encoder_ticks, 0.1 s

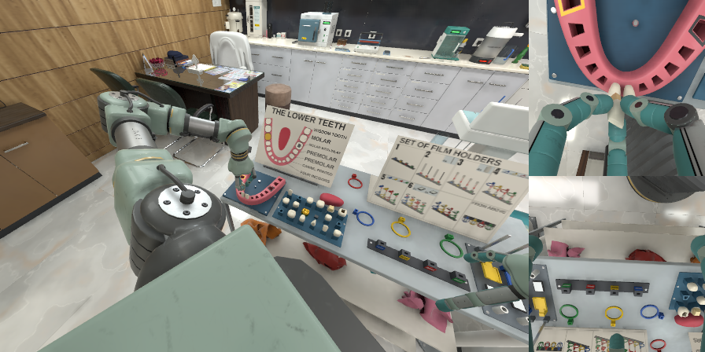R joints 92 33 -81 114 -126 121 130, 436 -120 256, 0 0 -100, 0 100 0, 142, tips 0 -82 147, 71 41 147, -71 41 147. L joints 62 97 -85 119 -122 81 -21, 277 507 100, -1 0 -100, 93 -37 0, 11, tips 0 13 146, 11 -6 146, -13 -7 146. Torso joints 451. Base. Head 54 46. Camera 71 68 646, 40 56 -72, 81 -58 0
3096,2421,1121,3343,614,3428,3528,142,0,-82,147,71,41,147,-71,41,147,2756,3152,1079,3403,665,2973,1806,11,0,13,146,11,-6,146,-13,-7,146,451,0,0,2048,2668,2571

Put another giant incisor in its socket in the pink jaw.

3096,2420,1121,3342,614,3428,3528,142,0,-82,147,71,41,147,-71,41,147,2728,3155,1040,3369,674,2888,1772,0,0,3,141,-2,1,139,1,1,139,451,0,0,2048,2667,2571
